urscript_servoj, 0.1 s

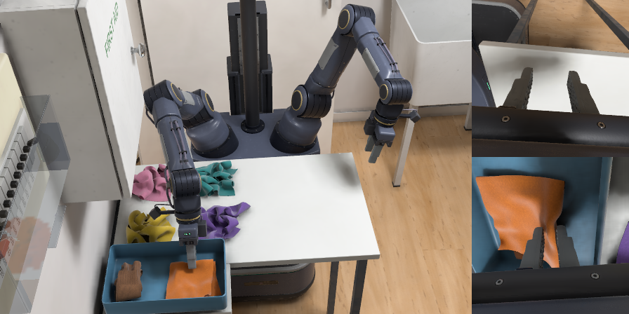R joints -4 47 6 56 -31 57 -75, 702 -198 914, 42 0 -91, -91 0 -42, 15. L joints 16 5 3 90 -8 82 -102, 395 334 988, 1 -21 -98, 100 0 1, 42. Torso joints 396. Base. Camera 1709 -53 2169, -75 -1 -66, 3 100 -5
servoj([-0.0618, 0.8186, 0.1065, 0.9843, -0.5403, 0.9886, -1.3042]) # right
rq_move(220) # right
servoj([0.2775, 0.0882, 0.0524, 1.5795, -0.1433, 1.4357, -1.7796]) # left
rq_move(158) # left
set_torso([0.396])
set_base([0.000, 0.000, 0.0000])

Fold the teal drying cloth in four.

servoj([-0.0727, 0.7984, 0.1123, 0.9635, -0.5307, 1.0496, -1.3142]) # right
rq_move(204) # right
